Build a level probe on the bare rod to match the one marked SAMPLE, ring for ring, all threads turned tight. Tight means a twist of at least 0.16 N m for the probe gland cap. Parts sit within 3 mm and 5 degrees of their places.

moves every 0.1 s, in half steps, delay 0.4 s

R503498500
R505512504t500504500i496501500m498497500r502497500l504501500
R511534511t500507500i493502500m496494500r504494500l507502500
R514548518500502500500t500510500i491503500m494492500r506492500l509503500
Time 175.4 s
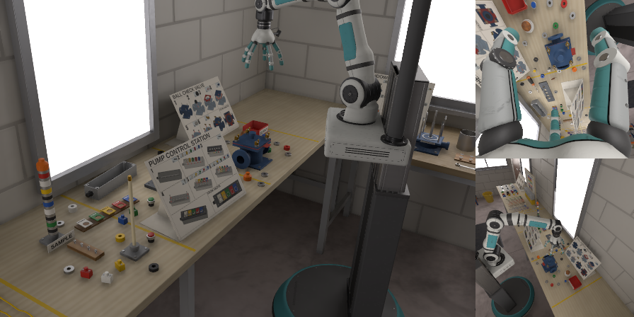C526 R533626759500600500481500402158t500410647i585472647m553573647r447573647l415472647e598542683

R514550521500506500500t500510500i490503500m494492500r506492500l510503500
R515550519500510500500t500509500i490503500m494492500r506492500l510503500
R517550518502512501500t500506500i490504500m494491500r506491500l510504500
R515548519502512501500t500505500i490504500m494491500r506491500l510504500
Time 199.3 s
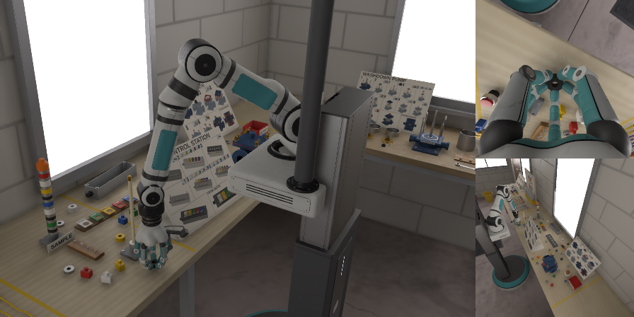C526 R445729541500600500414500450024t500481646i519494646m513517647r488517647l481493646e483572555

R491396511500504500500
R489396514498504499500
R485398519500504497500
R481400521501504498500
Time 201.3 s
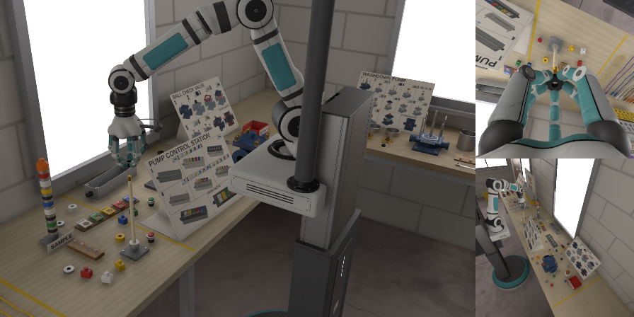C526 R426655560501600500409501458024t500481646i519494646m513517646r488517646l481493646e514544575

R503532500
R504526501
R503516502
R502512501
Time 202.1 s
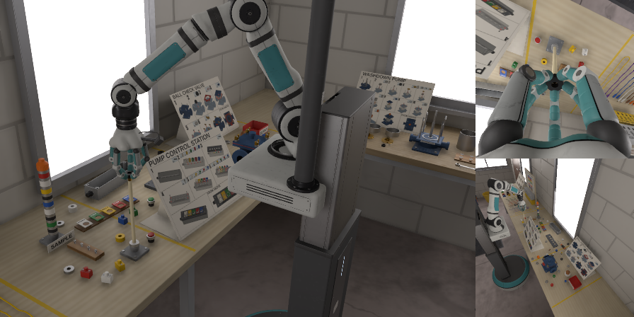C526 R426666560500600500409500458024t500481646i519494646m512517646r487517647l480493646e510546574

hold
hold
R501516498508502496500t500513493i481504489m485485488r514483487l518511489
R500536497516502492500t500510494i484503491m486487490r512485489l515510491
R498544496523502487500t500509496i486502493m488489492r510487491l513509493
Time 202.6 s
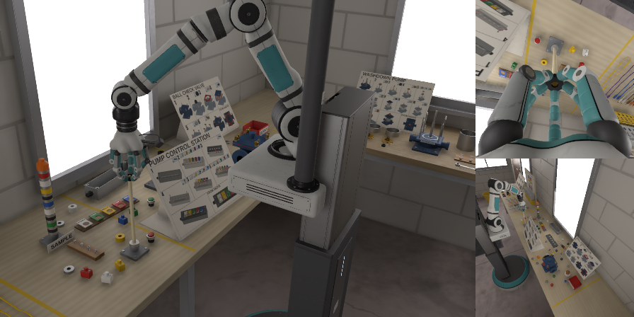C526 R426667560500600500409500458024t500481646i519494646m512517646r487517647l480494646e509546574

R498542496528504484500t500508496i488502494m489490493r509488492l511508494
R498540493531504483500t500507497i489502495m490491494r509489493
R498544493529504482500i491502496m491493495r509490494l510508494
R498548493529506482500t500508496i492502496m492494496r509492494
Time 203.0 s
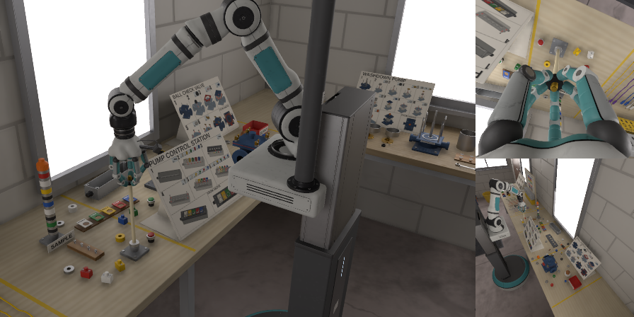C526 R426673560506599510409509460025t500481646i519494646m512517646r487517646l480494647e503550570

R498550493529506482500t500508496i493501497m493495497r509492495
R498550493529504482500m495496498r509493495
R498550493528504484500i494501497m495497498l512509493
R500560497519506489500i495502498m496499500r509495496l513503494
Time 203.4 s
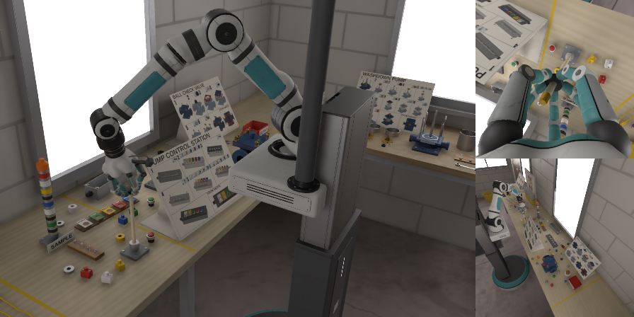C526 R426682559519593531410530468025t500478647i518493646m511515645r486515646l478492648e491561563

R501570498508508493500m497501501r509496497l514500494
R500584500502510497500
R500598500500510500500t499512494i496503498m497498498r508497497l514499493
R501602498499510502500
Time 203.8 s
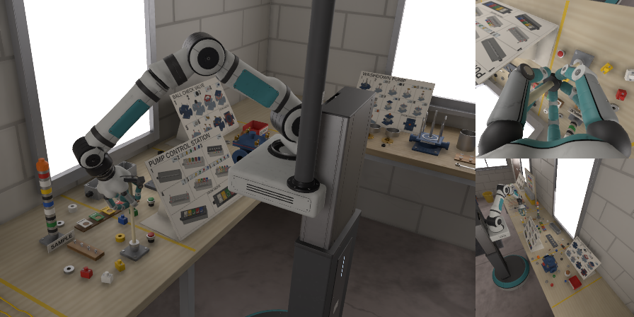C526 R425692559531583546413545478025t500475648i517491645m510514645r486514645l476496648e480575556

R501596498499510502500t499512494i495503498m498497498r506497498l514498494
R501578498499510502500
R501558498t499509496i496502499m499498500r504498499l510500496
R500532497499504502500t500503499i498500500m500499500r502499500l504500499
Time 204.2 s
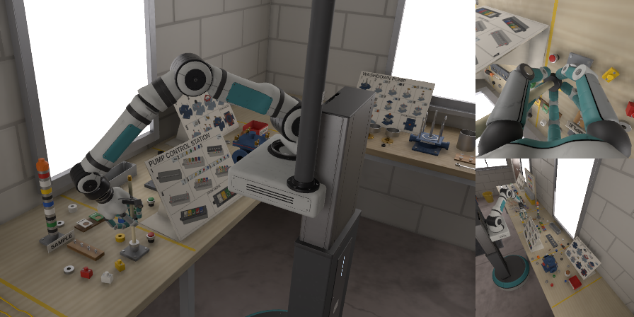C526 R425711559536582545413546485026t500475648i519492646m510516646r487514646l477495647e472589554

R500514497t500499500i500499500m500501500r500500499l500501500
R500504497i501500500l500500499
R501500496t500500499i501500499m501502500r500501499l500500499
Rt500500499i501500500m502503501r500501500l500500499
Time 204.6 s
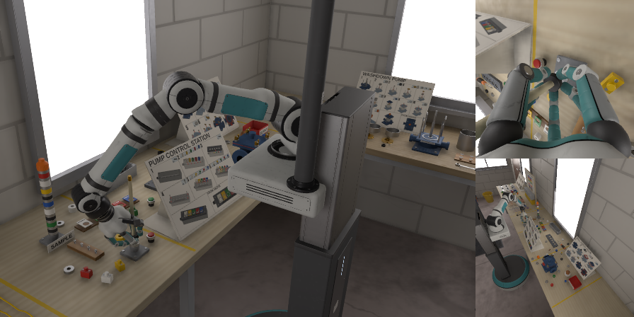C526 R425724559538582543412546489027t500475648i519492646m510516646r487515646l476495648e469599554

R501498498t500499499i503499500m504505501r499503500l499500499
Rt500496499i507498501m508510502r496507501l496498499
Rt500495498i508499500m510511502r496508500l495496498
Rt500497498m506506501l496496498
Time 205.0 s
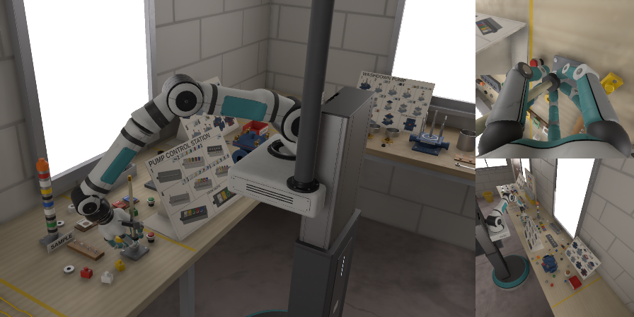C526 R424725559538582543412546490029t500472648i520491646m509515644r486516646l473494648e469600554

Rt500500499i504500500r499504500l499498499
Rl501499500
R500496500
R490490490495500506500l501500501
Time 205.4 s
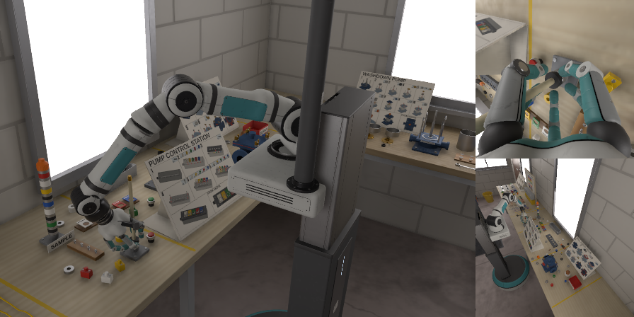C526 R424725558538582543412546490045t500467647i527490646m517525646r482523646l469491646e469600554

R480484477489500511500t500501500
R468472463482500517500
R458466450476500522500
R453462446472498524500
R450462446472496524500t500501500i500501500m500499500l502501500
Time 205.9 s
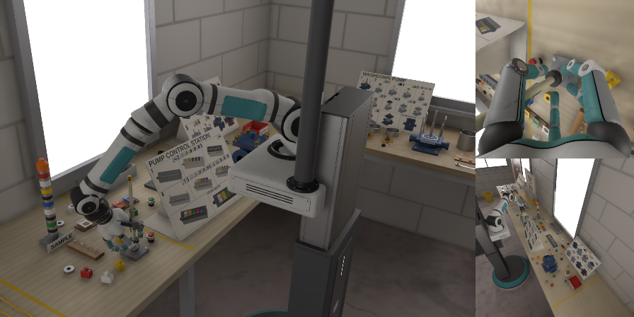C526 R422724557535584540410543489046t500468646i529490646m518525646r482524646l470490646e469598554

R446468453472494524500i499501500m499498499r501499500l503501499
R438474459472494524500t500504499i494502498m496494498r504495498l507502497
R430484473472494524500t500502500i499500500m499498500r501499500l501500500
R423492486473494522500t500502499i498501499m499498499r501498499l503501499
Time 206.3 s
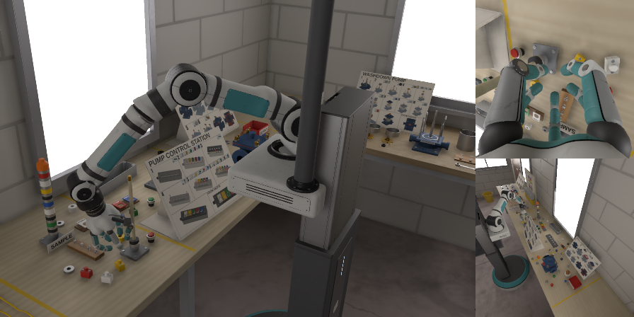C526 R412717545521595524405526481045t500469646i529490646m518525646r482524646l470490647e472589555

R414500494483494515500t500499500i502500501m501501501r499501501l498499501
R410504499494494505500t500501500i499501500m499499500r501499500l501501500
R419506503t500504499i494502498m496495498r504495498l505502498
R437504507500496500500t500505498i492502497m495493497r505494497l507502497
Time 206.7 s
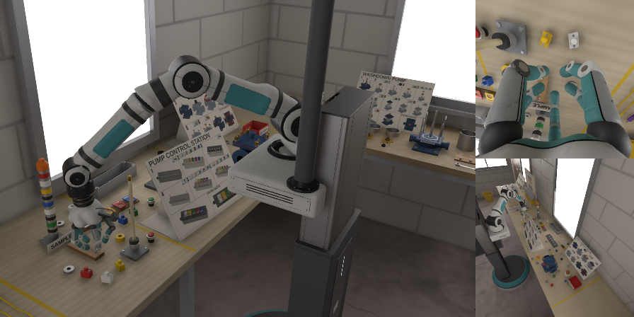C526 R397713537504600505404505474038t500472646i526491645m516522646r484522645l474492645e472589558

R465500506t500498501i502499501m502502501r498502501l498499501
hold
R503496500500500503500t500496502
hold
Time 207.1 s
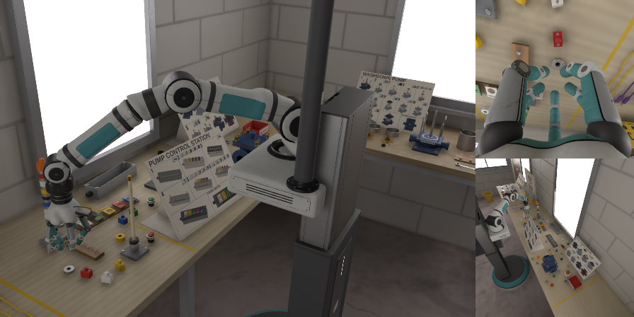C526 R378715537500600500405500470033t500474645i523493645m514519645r486520645l477493645e465606559

hold
R511516499
R519536495
R525552491
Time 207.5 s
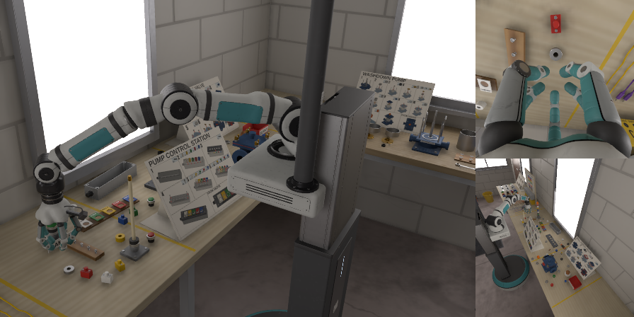C526 R375715537500600500405500469040t500472646i526492646m516522646r484522646l474491646e465608559

R525560491
R519560495
R514556498
R507546501
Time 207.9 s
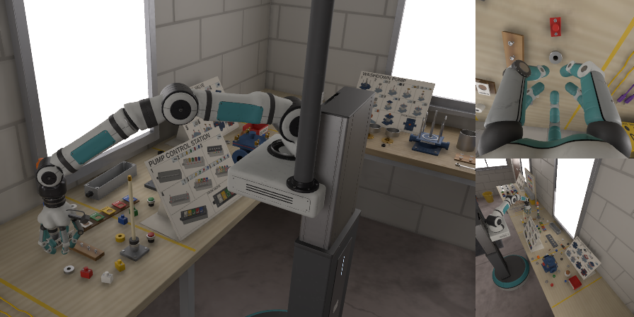C526 R377720536500600500405500469040t500471647i527491646m517523646r483523646l473491646e465609558

R504534501t500502500i499500500m499499500r501500500l501500500
R503518500t500505500i496501500m497497500r503497500l504501500
R503508500
Rt500505500i496501500m497496500r502496500l504502500
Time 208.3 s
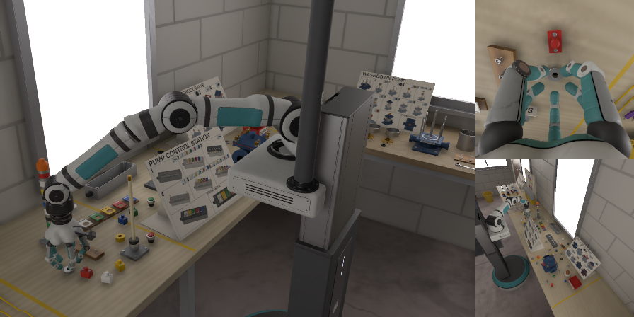C526 R381734535500600500405500469040t500471647i527491646m517523646r483523646l473491646e464617557

Rt500505500i496501500m498496500r502496500l504502500
Rt500505500i496501500m498496500r502496500l504502500
Rt500505500i496502500m497496500r503496500l502501500
R504500501t500501500i500501500m499499500r501500500l501500500
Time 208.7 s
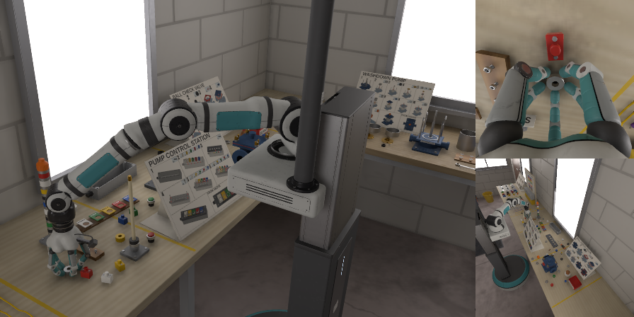C526 R381737535500600500405500469034t500475647i524492646m514520646r485520646l476492646e464619557

R504482501t500506497i492503496m494493496r505493496l509503496
R508458503t500511493i484505490m489486490r511486490l517506490
R515428509t500516491i478506487m486481486r514481486l523508486
R528410516498498499500i480506488l521507487
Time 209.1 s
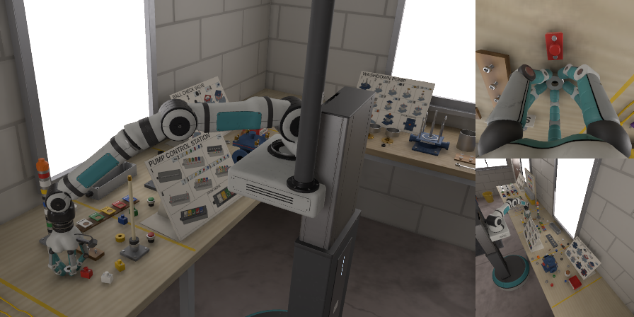C526 R380737535499600500405499469027t500480647i521493647m513518647r487518647l478493647e464619557

R537402521t500514492
R543404523501496498500
R543406523501496498500i480505489l520508488
R543406523501496498500
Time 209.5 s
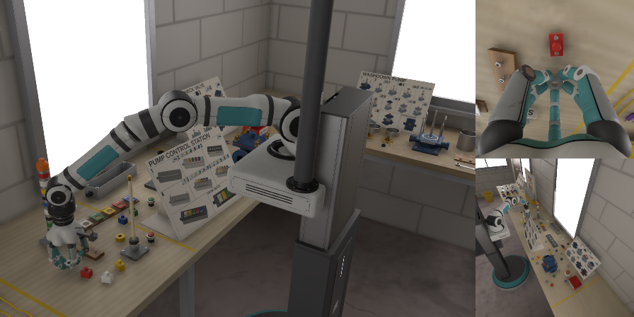C526 R382727536499600500405499469024t500481646i519494645m513516646r488517646l480493646e466604558

R543406526
R544406524498496499500
R544406524498496499500
R544404524501496498500m485483487r512482488
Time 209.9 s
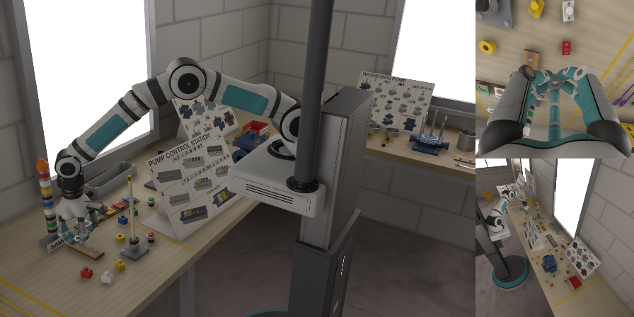C526 R391707541500600500406500466024t500481646i519494645m513516646r488517646l481493646e474582562

R546406526501496498500
R548410527
R555416530501498498500
R560420534501496498500
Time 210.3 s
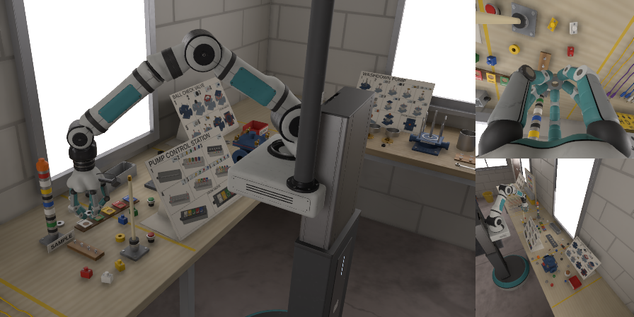C526 R400686546500600499407499464024t500481646i519494646m513516646r488517646l481493646e485565566

R567428537500496500500
R570438537500496500500
R564454535
R549470528
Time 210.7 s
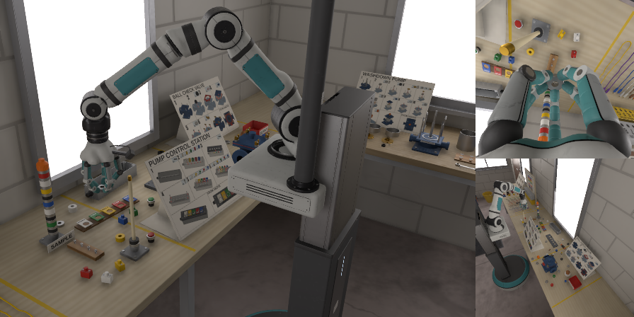C526 R411668552500600500408500461024t500481646i519494645m513516646r488517646l481493646e500552570

R529486515i480504489m484483487l519509488
R511494506
hold
hold
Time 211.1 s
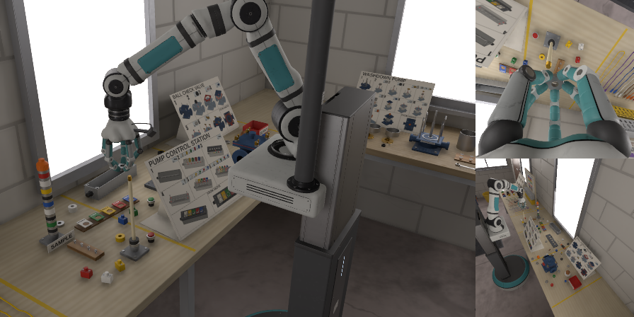C526 R425656559500600500409499459024t500481646i519494645m513516646r488517646l481493646e514543575

R500516500
R501534498
R501540498
R502532501500500500500
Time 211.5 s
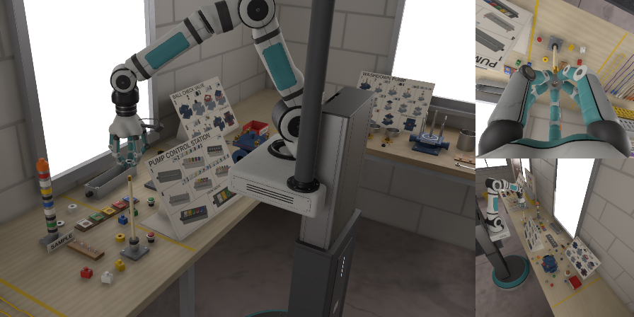C526 R427655561500600500409500459024t500481646i519494645m513517646r488517646l480494646e515543575

R503524502
R504516501
R503514500
R503512500
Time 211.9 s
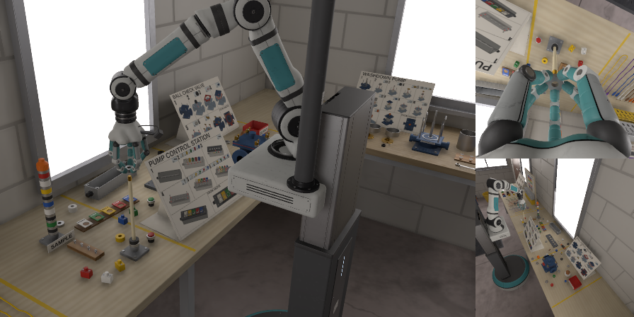C526 R426662560500600500409500459024t500481646i519494645m513517646r488517646l480494646e511545574

hold
hold
hold
hold
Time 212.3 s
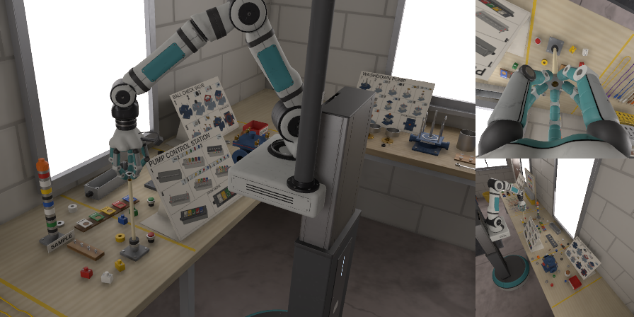C526 R426666560501600500409500459024t500481646i519494645m513517646r488517646l480494646e509546574

R504518501509500507500t500512493i482503490m485485488r511484489l518508489
R506538499518500516500t500510494i485502492m486488490r510486491l515508491
R508546493524500521500t500508496i487501494m487490492r508488493l512507493
R509546495526500525500t500507497i489501495m489491493r507490494l511506494
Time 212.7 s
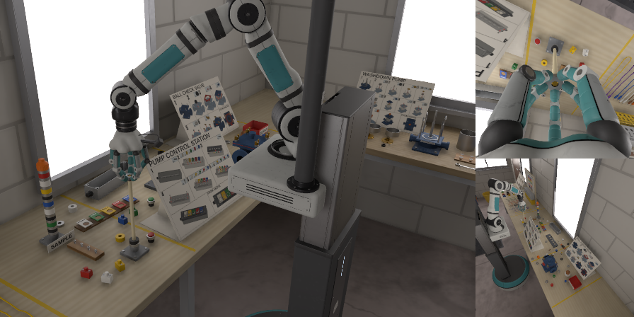C526 R426667560500600500409500459024t500481646i519494645m513517646r488517646l480494646e509546574

R509546495528500526500i490500495m490492493l510506494
R511548496529500525500t500506498i492500497m491492495r508492495l510506495
R511554496527500524500i494499498m493493496
R509556495527500524500t500505498i496499499m495493496l511505495
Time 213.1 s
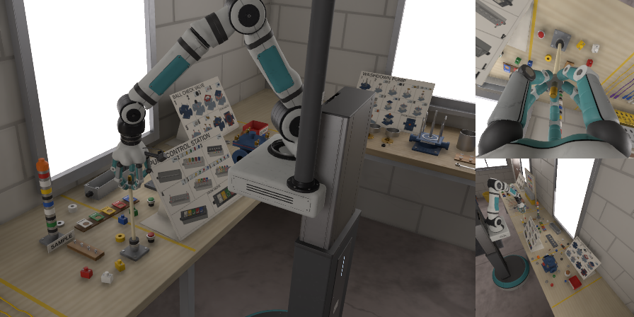C526 R426676560486598516409494459025t500481646i519494645m511517646r486517646l479493646e509547569

R509556495524500521500i497500499r510491494
R509560495519498518500t500504498i498502499
R508576496510498510500i499503500m496493497l512505494
R504590501r506494496l507500497
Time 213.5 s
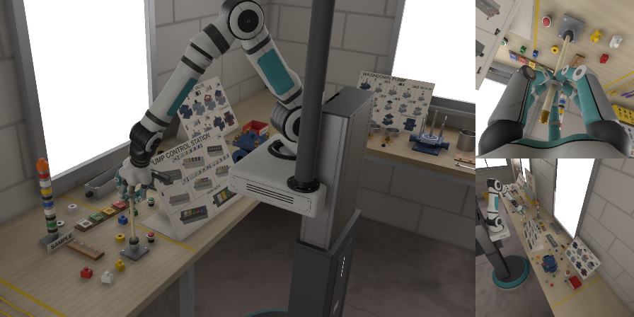C526 R427686559469588535411486457026t500481646i517492644m510518645r484518647l477494647e505550562

R504600501i499504499r506493495l508500496
R504600501i498504499m496493497
R504584501m497493497
R504560501t500503498i499503499m498495497r505495496l506501497
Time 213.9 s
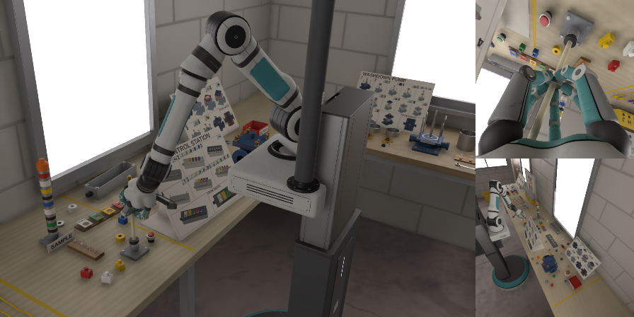C526 R428702559462582543412483455023t500482646i517492645m510517645r487516646l481495646e495560553

R504532501t500501499i499501499m499498499r502498499l502501499
R506512499t500499500i500499500m500501500r500501500l499500500
R506502499i501499500
R504500498m501501500r500501500l499499500
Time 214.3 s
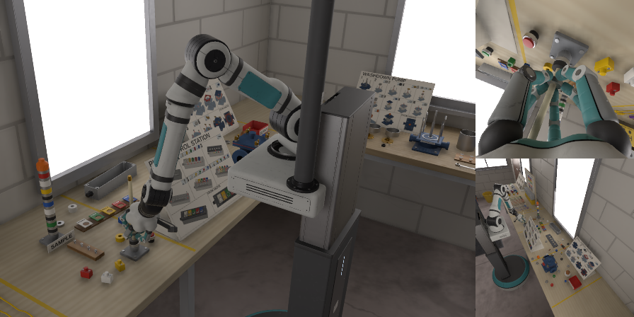C526 R428720559462582543412483455023t500482646i517493645m510517646r487516646l481495646e484574548

R503498500t500498500i503499500r500500499l499499500
Rt500496500i504499500m502503500r498502499l497499500
Rt500492500i508498501m505505500r496506500l494498500
Rt500491500i509498501m507506500r494509500l492497500
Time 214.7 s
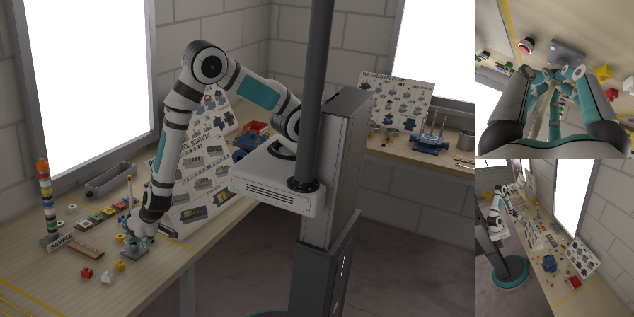C526 R428722558462582542413483455026t500481646i518492645m510518646r486518646l479495646e484575548

Rt500493501i508499502m506504501r497506501
Rt500496501i505500501r499502501l496498501
R508494493497500498500
R518488483491500493500t500499500
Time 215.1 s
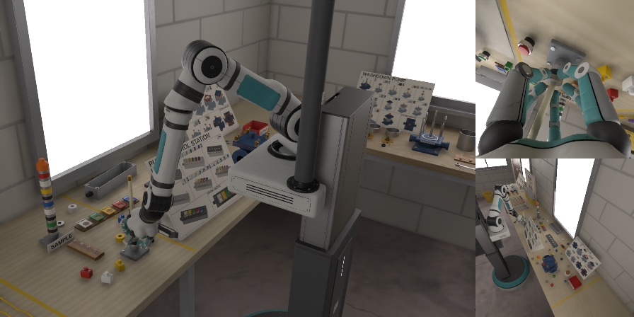C526 R428722558462582542412483455038t500473646i524490645m514522645r483523646l474493646e484575548

R532478472485500486500
R545468459479500481500
R552462452474502478500
R551462454474504478500
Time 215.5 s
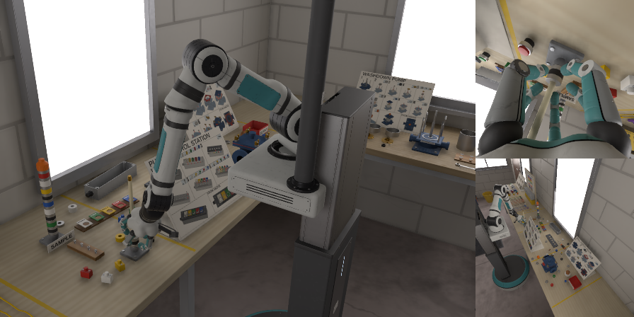C526 R430721556464584540412483456045t500470647i529490646m518524646r482525647l470491647e485573548

R553462468474506478500t500502500i498501500m499499500r502498500l503500500
R555460494473506479500t500503499i496502499m497496499r504496498l506501498
R555458517473506479500t500501500i499501500m499499500r501499500l502500500
R554460534476506479500t500501500i498501500m499498500r502497499l503501499
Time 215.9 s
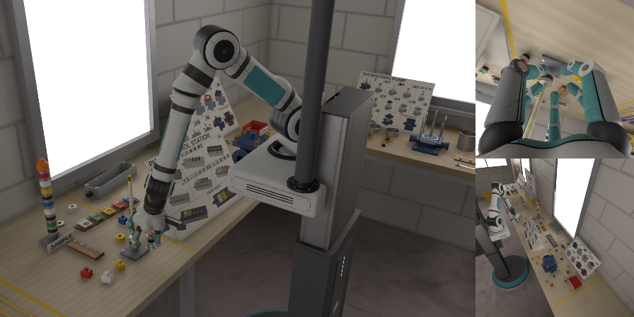C526 R440714546478594525409490459045t500469646i529490646m518524646r482525647l470491647e493563551

R553460543476506479500i500500501m501501501r499501501l499500501
R551460558482508484500
R553458572493508492500
R552460583498508499500l499500500
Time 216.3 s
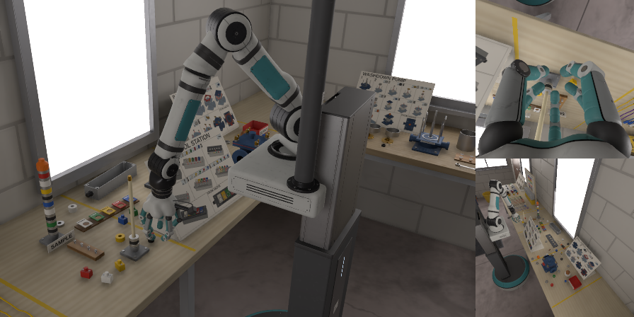C526 R452706548493599508407496465040t500471646i527491646m516522646r484522646l474491646e500553561

R546464591500508500500
R535470598501510498500
R527476602501510498500
R523480604503508500500
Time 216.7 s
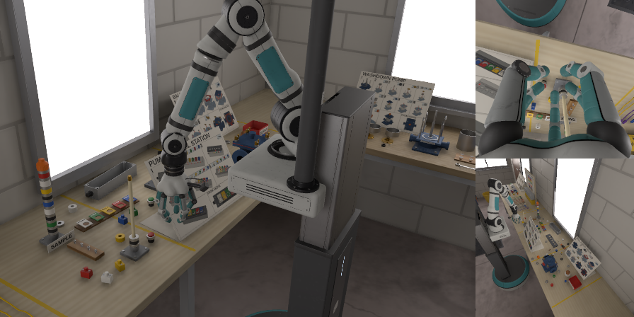C526 R463698562500600499404500470040t500472646i527491647m517523647r483523647l473491647e511545573

R519480606503508500500
R522482606503510500500
R526486606503510500500
R533488604501508498500
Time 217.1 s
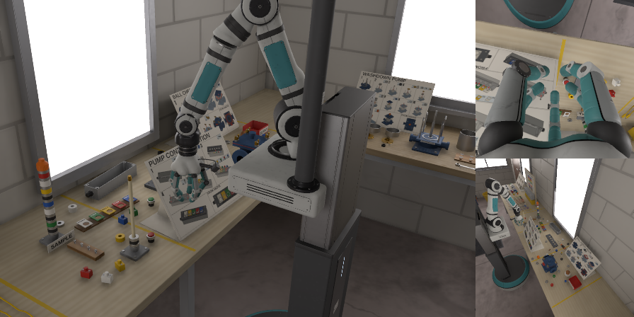C526 R469692584500600499403500477041t500472646i527491647m517523647r483523647l473491647e520541582

R539488603501508498500
R546490601503510500500
R552492596503510500500
R560494592503508500500
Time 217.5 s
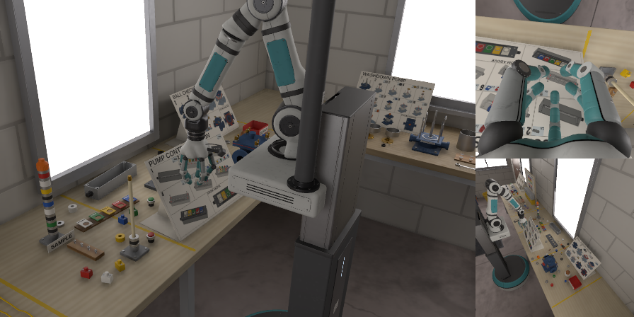C526 R475689606500600499401500483041t500472646i527491647m517523647r483523647l473491647e525540589

R564496590503508500500
R571498585501510498500
R573500582501510498500
R578500578503508500500
